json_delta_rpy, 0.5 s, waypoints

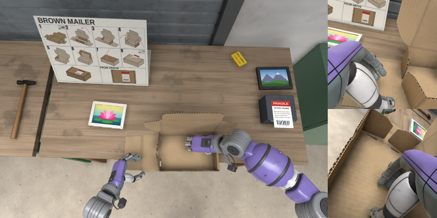R 550 -4 868, 0 -2 -100, 18 98 -2, 45, tips 15 16 124, 21 74 125, 4 78 125, -13 78 122. L 485 230 915, 18 -67 -72, -97 -26 0, 42, tips 15 -18 125, 21 -75 126, 4 -76 125, -12 -76 122. Base. Camera 444 139 1784, 30 0 -95, -1 -100 0

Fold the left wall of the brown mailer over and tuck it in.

{"right": {"position": {"x": -1.3, "y": -2.6, "z": -14.8}, "rotation": {"roll": -1.9, "pitch": 0.3, "yaw": 0.0}, "grip": 0.52, "thumb": {"thumb_x": 0.1, "thumb_y": -0.1, "thumb_z": 0.0}, "index": {"index_x": 0.0, "index_y": 9.4, "index_z": 1.2}, "middle": {"middle_x": 0.0, "middle_y": 2.7, "middle_z": 1.5}}, "left": {"position": {"x": -49.6, "y": 40.5, "z": -30.0}, "rotation": {"roll": -10.5, "pitch": -3.3, "yaw": 23.4}, "thumb": {"thumb_x": -0.2, "thumb_y": 0.3, "thumb_z": 0.3}, "index": {"index_x": 0.0, "index_y": -0.1, "index_z": 0.0}, "middle": {"middle_x": 0.0, "middle_y": 0.2, "middle_z": -0.2}, "ring": {"ring_x": 0.0, "ring_y": 0.1, "ring_z": 0.0}}, "base": {"forward": 0.5, "left": 0.1, "turn_left": 0.0}}
